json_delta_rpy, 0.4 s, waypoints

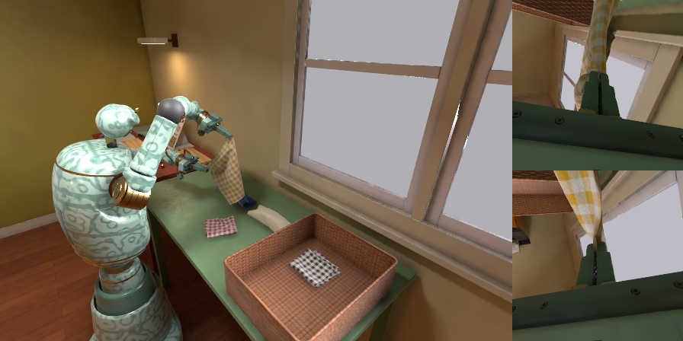R 533 -152 440, 47 -76 -46, 85 53 0, 2. L 466 -27 243, 50 -85 -18, 86 51 1, 2. Base. Camera -72 -1158 819, 54 72 -43, 80 -60 0

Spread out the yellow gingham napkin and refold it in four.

{"right": {"position": {"x": 0.2, "y": 0.1, "z": 0.3}, "rotation": {"roll": 0.0, "pitch": 0.0, "yaw": 0.1}, "grip": 0.00}, "left": {"position": {"x": 0.3, "y": 0.1, "z": 0.2}, "rotation": {"roll": 0.0, "pitch": 0.0, "yaw": 0.1}, "grip": 0.00}, "base": {"forward": 0.0, "left": 0.1, "turn_left": 0.0}}
